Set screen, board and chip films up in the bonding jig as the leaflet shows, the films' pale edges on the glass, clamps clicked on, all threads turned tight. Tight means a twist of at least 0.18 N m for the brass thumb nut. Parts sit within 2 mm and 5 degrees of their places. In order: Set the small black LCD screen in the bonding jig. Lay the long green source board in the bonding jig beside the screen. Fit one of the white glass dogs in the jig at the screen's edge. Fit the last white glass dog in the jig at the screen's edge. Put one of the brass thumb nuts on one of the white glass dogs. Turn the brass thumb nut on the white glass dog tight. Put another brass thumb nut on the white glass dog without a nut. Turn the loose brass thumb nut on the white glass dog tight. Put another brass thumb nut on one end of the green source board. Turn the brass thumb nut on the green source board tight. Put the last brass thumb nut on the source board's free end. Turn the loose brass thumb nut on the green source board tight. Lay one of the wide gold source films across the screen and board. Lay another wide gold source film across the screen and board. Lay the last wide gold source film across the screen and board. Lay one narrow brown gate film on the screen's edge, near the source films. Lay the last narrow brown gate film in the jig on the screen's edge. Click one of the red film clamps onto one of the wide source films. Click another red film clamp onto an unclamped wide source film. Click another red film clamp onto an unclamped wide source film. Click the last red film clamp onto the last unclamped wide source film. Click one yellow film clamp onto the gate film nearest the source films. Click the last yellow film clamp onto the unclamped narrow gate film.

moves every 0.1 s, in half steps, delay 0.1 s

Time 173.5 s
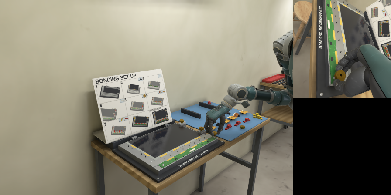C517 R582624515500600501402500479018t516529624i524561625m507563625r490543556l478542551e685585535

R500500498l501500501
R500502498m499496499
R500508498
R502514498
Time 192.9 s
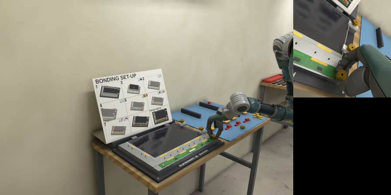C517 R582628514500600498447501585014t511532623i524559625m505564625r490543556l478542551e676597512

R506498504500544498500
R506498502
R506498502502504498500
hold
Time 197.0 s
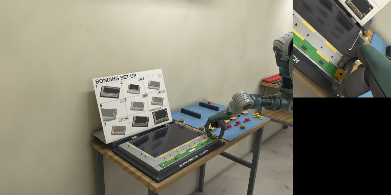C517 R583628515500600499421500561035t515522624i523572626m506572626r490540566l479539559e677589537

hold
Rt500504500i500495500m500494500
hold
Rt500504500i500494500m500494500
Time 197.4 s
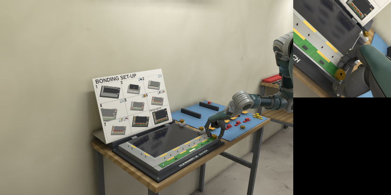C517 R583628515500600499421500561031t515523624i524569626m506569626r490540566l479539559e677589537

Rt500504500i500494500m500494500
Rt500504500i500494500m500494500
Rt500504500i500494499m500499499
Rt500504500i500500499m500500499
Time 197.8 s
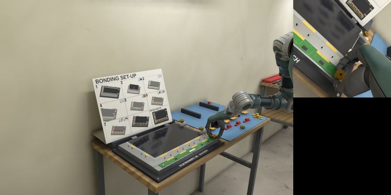C517 R583628515500600499421500561021t515528624i524563626m506564626r490540566l479539559e677589537

Rt501507498i499495498m500494497
Rt502519493i498488496m499487495r500500498l500500498
Rt503525490i498484495m499484493r500500497
R502498498500506500500t503526490i498484495m499484493r500500497l501500497
R502498498500520500500t502529488i497484494m499483492r500500497
R502498498500538498500t501525491i497486495m499485494r500500497l501500498
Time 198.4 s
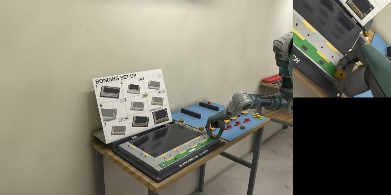C517 R583628515500600499422500563016t516531624i525561625m506563625r490540563l479539557e677589536

R502498498500558498500t503529488i497484494m500483493r500500497l500500498
R504498498500554498500t505532486i497483493m500481491r500500497l500500498
R504498498500530500500t507533485m499479490r500500497l500500498
R506500500500510500500m498477489l500501498
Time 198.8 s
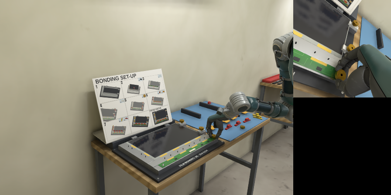C517 R582628515500600499446501584015t512532623i525559625m507564626r490540560l479540554e673597522

Rt509533485r500501498l500501498
Rt509532485i496484493m501480489
R502498500500508498500
R502498500500522500500i495483493m500480490r499501499l500501499e487510479
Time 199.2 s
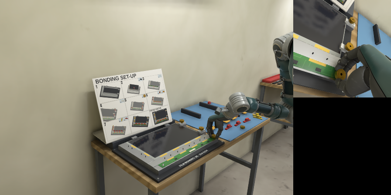C517 R582628515500600499449501586014t513532623i526560625m505562626r491540557l479541552e672597520

R502498500500540500500
R502498502500558500500
R504498502500554498500t511531486i495482493r500502499
R506498502502532498500
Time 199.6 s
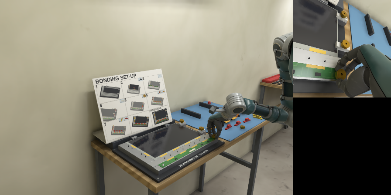C517 R582628515500600498472502596012t509533623i525559625m500561625r490541556l478542551e668600511

Rt515531486m505480490
hold
Rt511530486i494485493m506485492
Rt510527488i495487494m505486493r500500501l500500501
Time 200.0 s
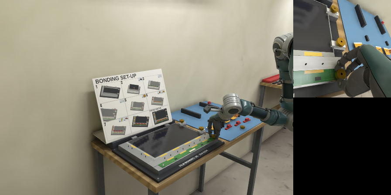C517 R582628515500600499485501599010t508534622i527559625m499559625r490543556l478542551e665601507

Rt508512496i496495497m504494496r500499504l501499503
Rt506494501i499504499m502507500r500498508l501498507
Rt504489502i498509500m501514502r500499506l500499504
Rt504488502i498509500m501515502r500500503l500499502
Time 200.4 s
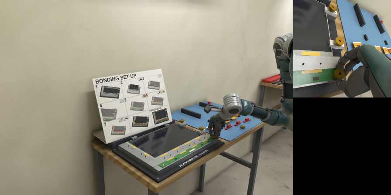C517 R583628515500600499486501599015t511532623i525564625m504560624r490541560l479540554e665601507

Rm502508501r500500502l500500502
Rt501497500i500501500m502502500r500500502
Rt500501499
Rt500501500m500499500r500499501l500500501
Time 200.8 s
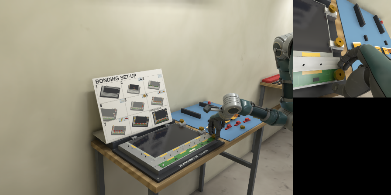C517 R583628515500600499486501599037t515521625i524572625m506573626r490541565l478540558e665601507

Rr500499501
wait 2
R504476500500498500500t500498500i500502500m500502500
R508454505500494500500e497498518
R526450526500478500500e529486552
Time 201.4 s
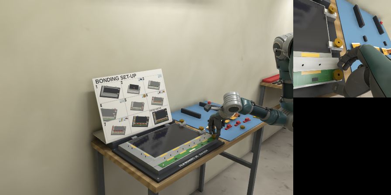C517 R583624516500600499485501599037t515521625i524573625m506573626r490540566l478540559e665602507

R543464551500460500500e573466586
R543480575500446500500e595444610
R530492590500440502500e596424620
R528498594502444502500e597404614
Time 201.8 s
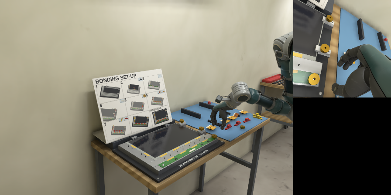C517 R590618528501600499456501590039t515520625i524574625m506574626r490540566l478540559e676595522

R538498592502452502500
R559498578500458500500
R576498561500460500500e612366527
R580498537500462502500e605384479
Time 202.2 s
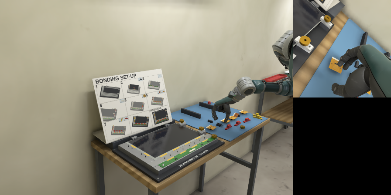C517 R600618546501600499428502570039t515520625i524574625m506574626r490540566l478540559e697572542

R579500519500464502500e594420432
R575502511502466500500e577466387
R571502512502464500500e556496368
R565502512502460500500e535506380
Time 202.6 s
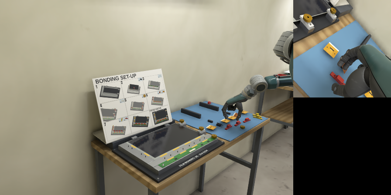C517 R617618551501600499413501549039t515520625i524574625m506574626r490540566l478540559e717555530

R563502518500456500500e519504413
R564504534500452500500e509500453
R563508544500450502500e501500488
R544516535500462502500e494514496
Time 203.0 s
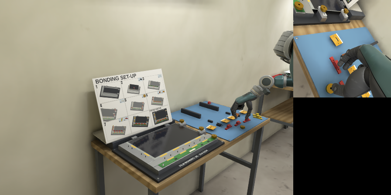C517 R631619557501600500402501519039t515520625i524574625m506574626r490540566l478540559e721556511

R521524517500478502500e488528493
R504518502e490522495
R500506498e496508500
Re498502502
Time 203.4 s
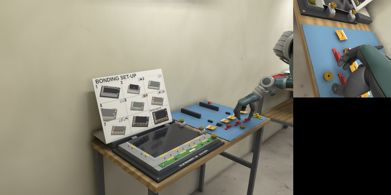C517 R635622561499600500400499505039t515520625i524574625m506574626r490540566l478540559e720559509

hold
R498504496500500498500
R496518492
R493534488500500498500
R495546488500500498500
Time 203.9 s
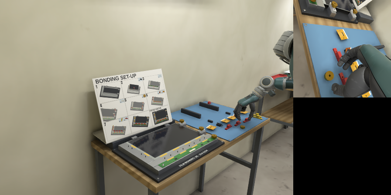C517 R635624560500600499400500505039t515520625i524574625m506574626r490540566l478540559e719560509

R495548488500500498500
R498540492
R498528496
R500514498
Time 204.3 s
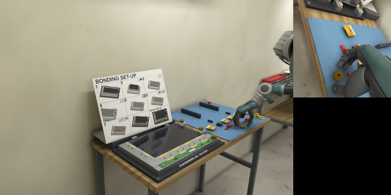C517 R635633558501600499400501505039t515520625i524574625m506574626r490540566l478540559e717564508

R498504498
hold
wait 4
R496498500
hold
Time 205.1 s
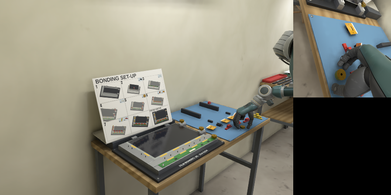C517 R635635558501600499400501505039t515520625i524574625m506574626r490540566l478540559e717565508

hold
hold
Rt500504500i500497500m500496500
Rt500506500i500495500m500494500
Rt500506500i500495500m500494500
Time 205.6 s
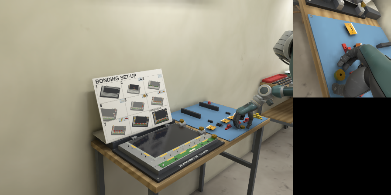C517 R634635559501600499400501505035t515521625i524572625m506572626r490540566l478540559e717565508

Rt500505500i500495500m500494500
Rt500505500i500495500m500494500
Rt500505500i500495500m500494500
Rt500505500i500495500m500494500
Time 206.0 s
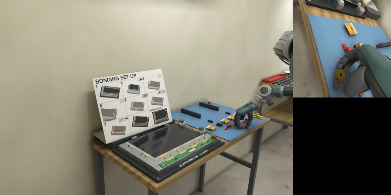C517 R635635559501600499400501505022t515528625i524565625m506564626r490540566l478540559e717565508

Rt499500499i500495500m500499499
Ri500497500
Rt500508498i499499499m500496498
Rt501513498i499498499m500494499r500500498l501500498
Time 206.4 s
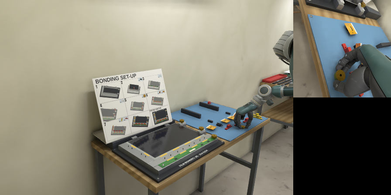C517 R635635559501600499400501505020t515527624i524561626m506563625r490540566l478540559e717565508

Rt502512498m500494499r500500497
Rt501510498i499496499m500493498r500500497l501501497
Rr500500497
Rr500500497l500500498
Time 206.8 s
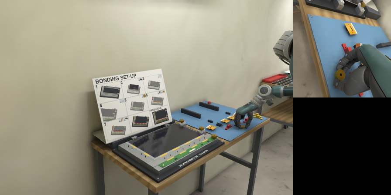C517 R635635559501600499400501505018t515530625i524562625m507563626r490540563l479540556e717565508

Rr500500497l500500498
hold
Rr500501497l500501498
R500496498
R500488496
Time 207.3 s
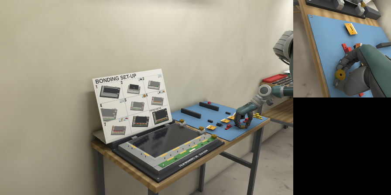C517 R634635559501600499400501505018t515529625i523562625m507563626r490540559l479541554e717565508

R498466496r499501499l500501498
R492444493
R470432476
R447438455500498498500r500501499e496506504
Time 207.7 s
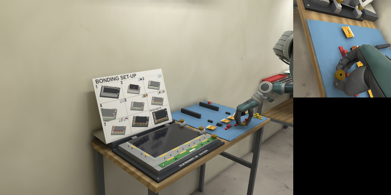C517 R634628558501600499400501505018t515529625i523562625m507563626r490542557l478542551e718562508

R426462436500496500500t501511497m499493497e478532501
R415486427500496500500t501512497i500495499m499492497r500501499e464554500
R409498423500496500500t501513496i500495498e452566499
R407500426500496500500t500509498i500497499m500494498e442572500
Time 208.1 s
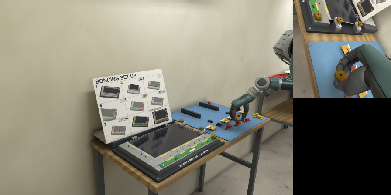C517 R621620547501600500400501503018t516530625i524562626m506563626r490542556l478542551e715568508

R407500428e441562518
R409500425500496500500e445548548
R411500423500496500500t501511497i499496499m500493497e444536568
R413498421500496502500t501512497e434536572
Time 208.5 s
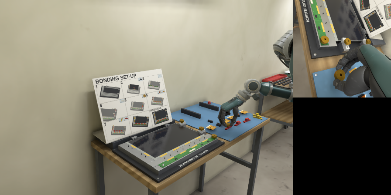C517 R602620531502600500400502501018t515529625i524562625m506563626r490543556l478542551e703580512

R417500419500496502500t501513496i499495498m500492496e421546545
R417500417e408552530
R415500417498496500500t500511497i499496499m499493497e399552514
R415500421t500510498i499497500m499494498e393550491
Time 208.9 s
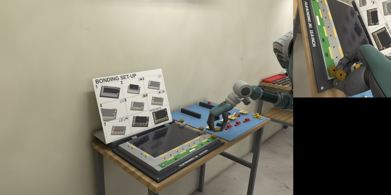C517 R584620515501600500400501498018t516529625i524562625m507562626r490543556l478542551e687590522

R415500421500496500500t500509498e392546477
R413498421500496500500i500497499e387534491
R413500421500496500500e389526487
R413500423500496502500t500511497i500496498e389518489
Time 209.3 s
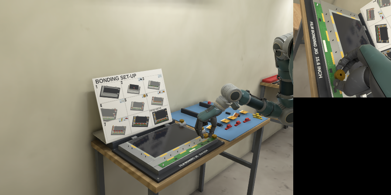C517 R565620499502600500400502495018t516529625i524562626m506563626r490543556l478542551e664599520

R415500421498496502500t500512497m500493498e393512485
R415498423498496500500t500513496i499495499m500492497e391502491
R415498421498496500500e391494489
R415498423500496502500e391486491
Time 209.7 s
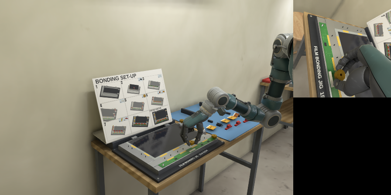C517 R547621483502600500400502492018t515530625i524562625m506563626r490543556l478542551e640602517

R417498421500496502500e391478491
R417498423e395470484
R419500425498496500500e397462486
R428506430498496500500e403458492
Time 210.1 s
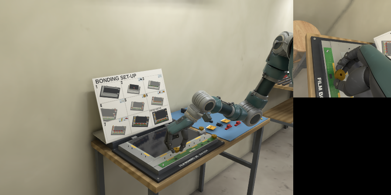C517 R529621467501600501401501490017t515530624i524562625m506563626r490543556l478542551e617598515

R447516449e428464500
R470524470e458476505
R489516487498498502500
hold
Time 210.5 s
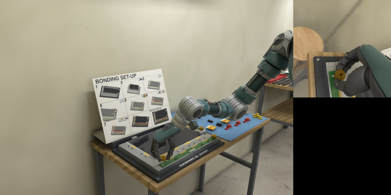C517 R516624457502600501401502488017t515530624i524562625m506563626r490543556l478542551e601590514

Rt501509498i499497499m500493497
hold
R502500498
Rm500494498
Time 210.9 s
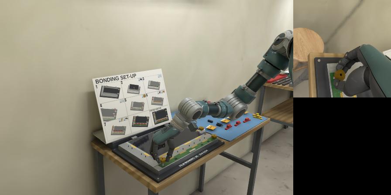C517 R516625456501600500401501488018t516529625i524562625m506562626r490543556l478542551e601590514

R504500498
hold
R504498498
hold
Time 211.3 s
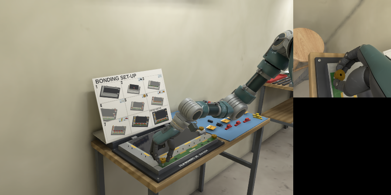C517 R516625456501600500401501488018t516529625i524562625m507563626r490543556l478542551e601590514

hold
R502500498
R504504498
R506510498
R504512498
R502512498
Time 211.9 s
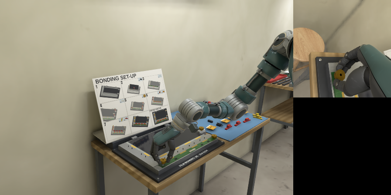C517 R517626456501600500401501487018t516529625i524562625m507563626r490543556l478542551e602591514

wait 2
Rt500511497
Rt499510498i500497499
Rt500508498i500498499m499495498
Rt500503500i500499500m500498500
Rt500499500i500501500m500501500
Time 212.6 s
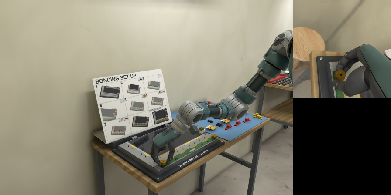C517 R517627456501600500401501488020t516528625i524562625m506563626r490543556l478542551e602591514

Rt500499500i500501500
Rt500498500i500502500m500502500
Rt500498500i500503500m500503500
Rt500495499i500506500m500507499r500499501l500499501
Rt500492499i500509500m500510499r500497503l500500503
Rt500494499m500507499r500498506l500499504
